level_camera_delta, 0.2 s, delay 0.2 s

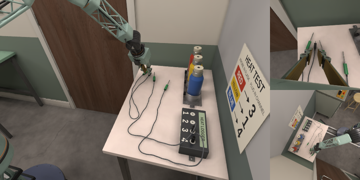R 42 661 1004, 23 88 41, 87 0 -50, 26. Camera 731, -5 64 77, 100 7 0

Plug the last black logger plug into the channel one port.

R515525527500495499500
